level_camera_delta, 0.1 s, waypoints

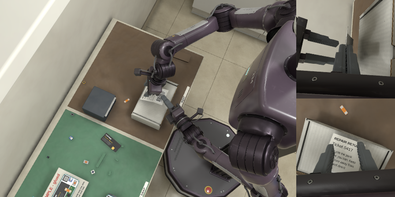R 53 1204 491, -28 96 0, -2 0 100, 40. L 129 1216 454, -54 16 82, 17 98 -8, 0. Base. Camera 1345, 5 94 35, 100 -5 0

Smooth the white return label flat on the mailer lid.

R500504500500499500500 L502504500500500500499 B499500500
